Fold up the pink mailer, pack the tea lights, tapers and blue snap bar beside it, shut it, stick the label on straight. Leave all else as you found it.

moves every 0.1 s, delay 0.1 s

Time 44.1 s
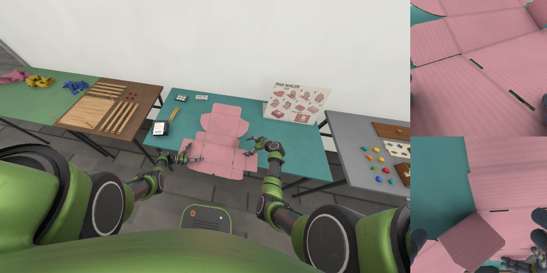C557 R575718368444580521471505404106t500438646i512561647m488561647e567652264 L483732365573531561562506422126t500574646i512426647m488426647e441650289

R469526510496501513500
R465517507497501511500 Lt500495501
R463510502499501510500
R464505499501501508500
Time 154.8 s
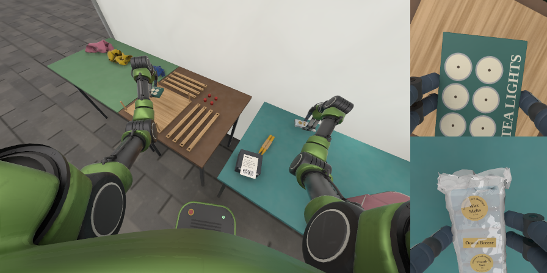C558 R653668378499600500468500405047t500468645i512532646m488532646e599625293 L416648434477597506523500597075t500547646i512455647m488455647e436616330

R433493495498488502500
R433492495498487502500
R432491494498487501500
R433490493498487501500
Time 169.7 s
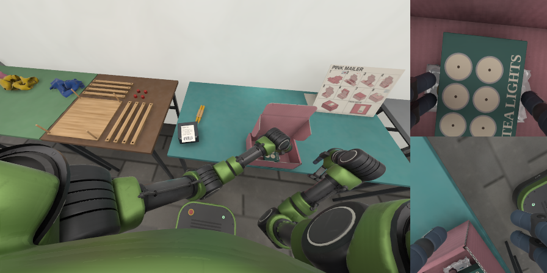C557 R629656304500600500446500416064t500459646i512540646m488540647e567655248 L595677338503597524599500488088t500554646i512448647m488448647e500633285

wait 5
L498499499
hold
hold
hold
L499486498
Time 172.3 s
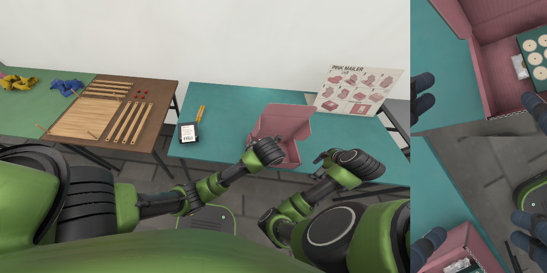C557 R629656304500600500446500416064t500459646i512540646m488540647e567655248 L565648327498579561586532461087t500552646i512448647m488448647e485646272

L464484499514516510500
L467484500513516510500t500496500i500503500m500503500
L469485500513517510500t500499500i500501500m500501500
L472485500513517509500t500496500i500504500m500504500
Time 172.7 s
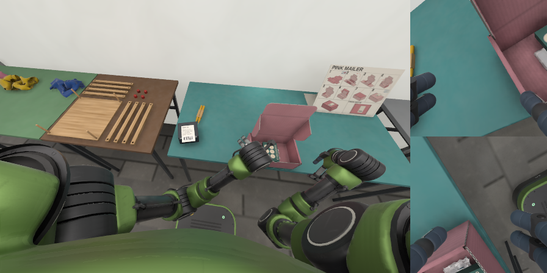C557 R629656304500600500446500416064t500459646i512540646m488540647e567655248 L552642327504567575571550451083t500550646i512450647m488450647e477650268

L475485501513517509500t500499500i500501500m500501500
L478486502512517509500t500501500
L480487503512517510500t500501500
L483488503511518510500
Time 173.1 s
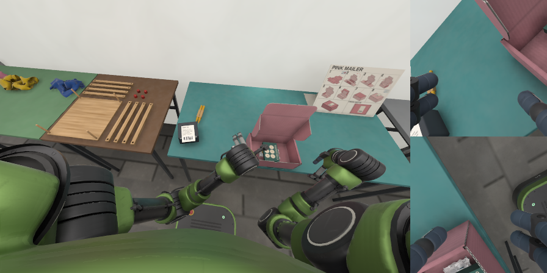C557 R629656304500600500446500416064t500459646i512540646m488540647e567655248 L544637328514556582554565447081t500549646i512452647m488451647e470652266

L486489504511518510500t500499500i500501500m500501500
L489489505511518510500
L491491506511518510500
L494492506511518510500t500496500i500504500m500504500
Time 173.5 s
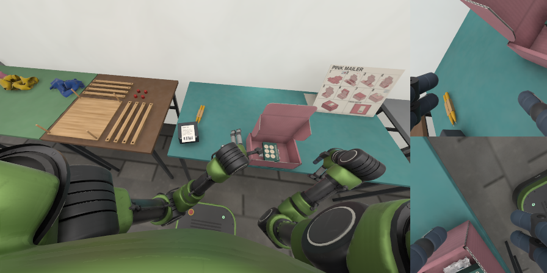C557 R629656304500600500446500416064t500459646i512540646m488540647e567655248 L540633330526547584534577447080t500549646i512452647m488452647e465653264

L496493507511518510500t500499500i500501500m500501500
L499495509510518510500t500496500i500503500m500503500
L500497511510519510500t500499500i500501500m500501500
L502498513510518510500
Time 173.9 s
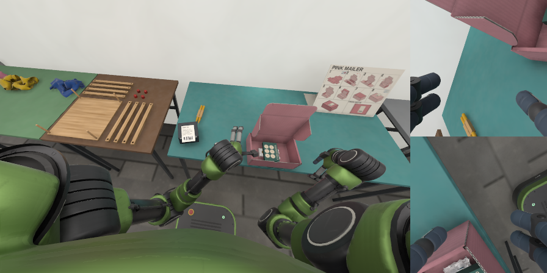C557 R629656304500600500446500416064t500459646i512540646m488540647e567655248 L539630333539540583513587452075t500546646i512454647m488454646e463654264

L503500514510518511500
L504501516510518511500
L505503519509518512500t500499500i500501500m500501500
L505505522509518512500
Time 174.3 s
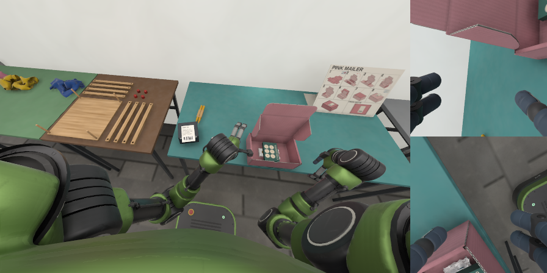C557 R629656304500600500446500416064t500459646i512540646m488540647e567655248 L541631338552537577492592462074t500546646i512455647m488454646e462654266

L505507524509517513500
L504509527509517514500t500496500i500503500m500503500
L503511530508516514500t500499500i500501500m500501500
L501514533508516515500t500496500i500503500m500503500
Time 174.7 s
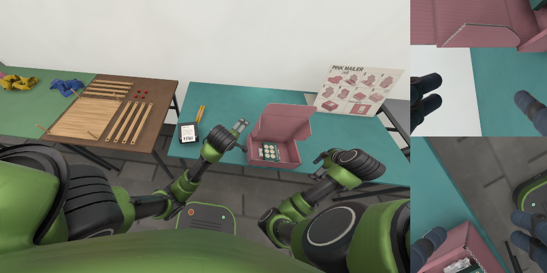C557 R629656304500600500446500416064t500459646i512540646m488540647e567655248 L544633346561538569471592475071t500544646i512456647m488456646e464653270

L499515536507515516500t500499500i500501500m500501500
L497517538507515517500t500500499
L494518541506514518500t500499500
L491520543505513518500t500501500i500501500m500501500
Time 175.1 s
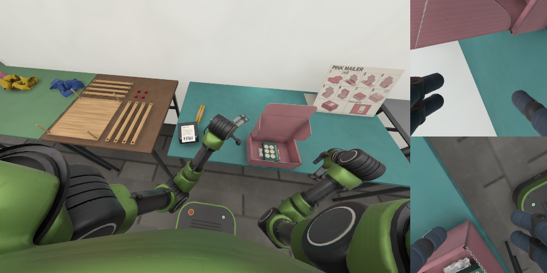C557 R629656304500600500446500416064t500459646i512540646m488540647e567655248 L544639359566544561451586490068t500543645i512457647m488457646e467651276

L487522544504512519500t500499500
L483522545503512520500i500502500m500502500
L479522546502511520500i500501500m500501500
L475522545501511521500t500496500i500503500m500503500
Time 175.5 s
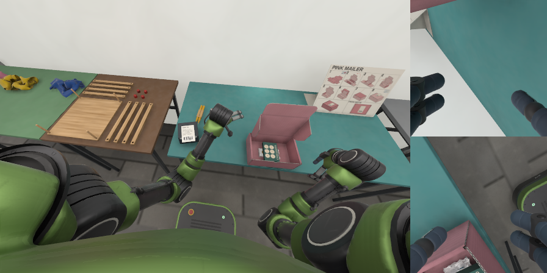C557 R629656304500600500446500416064t500459646i512540646m488540647e567655248 L541646372564555554434575502067t500542645i512458647m488458647e470648284

L472522544500510521500t500499500i500501500m500501500
L469521542499509521500t500496500i500503500m500503500
L466519541498508521500t500500501i500501500m500501500
L462518539497507522500t500501500
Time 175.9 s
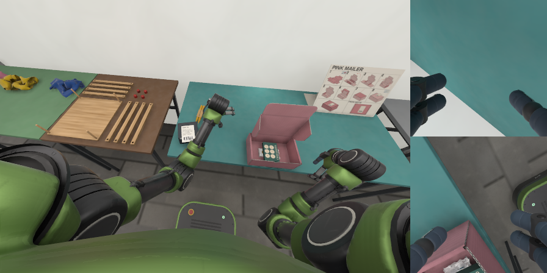C557 R629656304500600500446500416064t500459646i512540646m488540647e567655248 L530655389553571546417554512062t500539645i512460647m488460647e473643294

L459516537496507522500t500501500i500501500m500501500
L457514533495507522500
L456512531494506522500t500499500
L454510528493506522500
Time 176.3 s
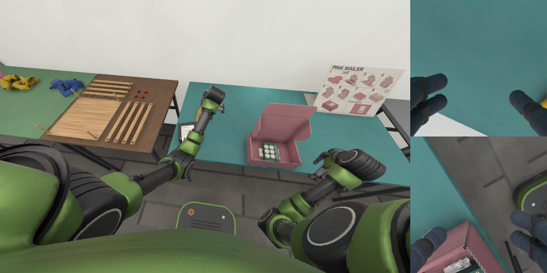C557 R629656304500600500446500416064t500459646i512540646m488540647e567655248 L516661402537585538407532518062t500540645i512461647m488461647e474637304

L453507525492505521500
L453505522492505521500i500501500m500501500
L456503519493504519500
L466502514495503515500
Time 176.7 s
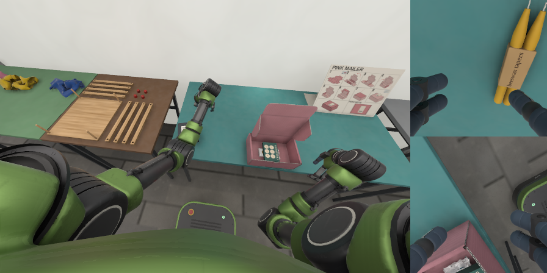C557 R629656304500600500446500416064t500459646i512540646m488540647e567655248 L502664410519594529403513522061t500539645i512461647m488461647e474630314

L478501508497502509500
L489500503
L495499501500500502500
hold
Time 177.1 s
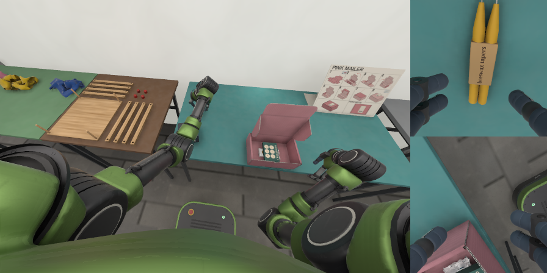C557 R629656304500600500446500416064t500459646i512540646m488540647e567655247 L493665414507597524403501525061t500539645i512462647m488462647e473626318

hold
hold
L498515499
L498529498t500499500
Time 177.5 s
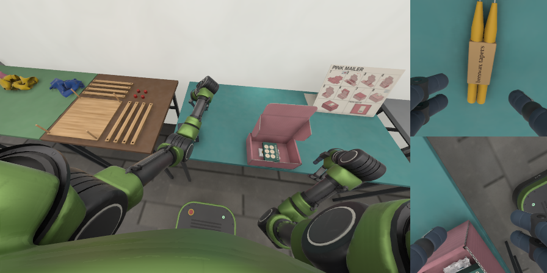C557 R629656304500600500446500416064t500459646i512540646m488540647e567655248 L493665414505597524403499524061t500539645i512462647m488462647e474626318

L497539498t500496500i500503500m500503500
L498536499t500497500
L498528499t500496500i500505500m500505500
L499520499t500497500i500503500m500503500
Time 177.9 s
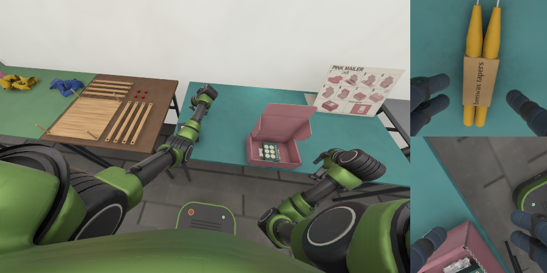C557 R629656304500600500446500416064t500459646i512540646m488540647e567655248 L492677414505597524403499524056t500537646i512464647m488464647e473628317

L499511499t500498500i500503500m500503500
Lt500497500i500502500m500502500
Lt500499500i500501500m500501500
R499499499
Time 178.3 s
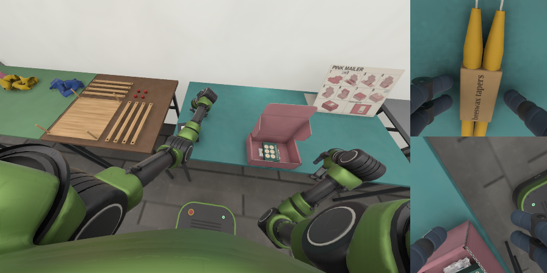C557 R629656304500600500446500416064t500459646i512540646m488540647e567655248 L492681414506597524403500524050t500534646i512466647m488467647e473628317

Lt500495500i500505500m500505500
hold
Lt500495500i500505500m500505500
Lt500495500i500505500m500505500
Lt500495500i500505500m500505500
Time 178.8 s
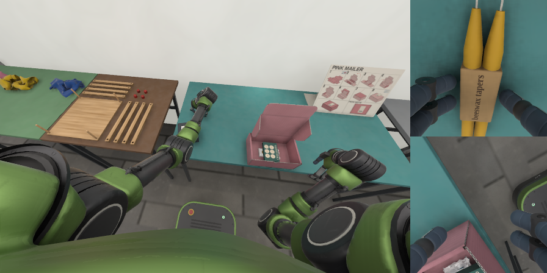C557 R629656304500600500446500416064t500459646i512540646m488540647e567655248 L492681414506597524403500524042t500529646i512470647m488471647e473628317

Lt500495500i500505500m500505500
Lt500495500i500505500m500505500
Lt500500499i500505500m500501500
Lt500498499i500501499m500502499
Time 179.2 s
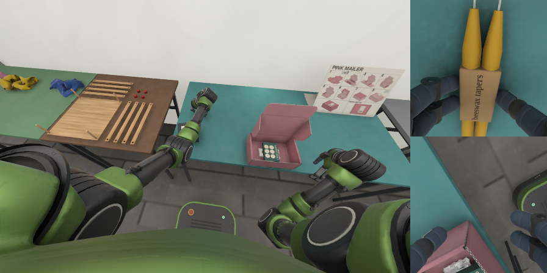C557 R629656304500600500446500416064t500459646i512540646m488540647e567655248 L492681414506597524403500524034t500526646i512475647m488475647e473628317

Lt500494498i500503499m500504499
Lt500490497i500505498m500507498
Lt500490497
L499494499i500506499m500507498
L499486499i500507499m500508498
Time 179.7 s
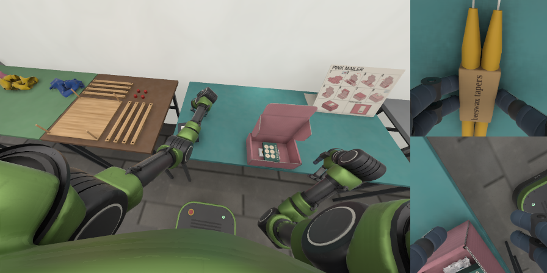C557 R629656304500600500446500416064t500459646i512540646m488540647e567655248 L492681414506597524403500524032t500524645i512475646m488475647e473628316

L499474499t500492498
L499465499
L500465499
L500473499
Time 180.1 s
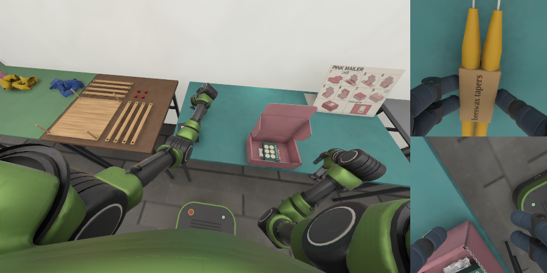C557 R629656304500600500446500416064t500459646i512540646m488540647e567655248 L492673414506597524403500524032t500524645i512475647m488475647e473628317

L499484499
hold
hold
hold
